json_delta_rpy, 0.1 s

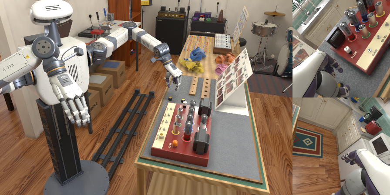R 524 -167 336, 0 0 -100, 100 0 0, 96, tips 15 -12 123, 21 106 124, 4 106 125, -13 107 122, -28 104 102. L 395 506 136, 1 -1 -100, -100 -9 -1, 21, tips 15 -22 124, 15 -72 126, 6 -44 74, -10 -40 66, -22 -39 59. Base. Camera 1146 -461 788, -61 61 -51, 70 71 2

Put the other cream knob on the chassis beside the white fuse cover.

{"left": {"position": {"x": -12.2, "y": 19.1, "z": -1.6}, "grip": 0.21}}
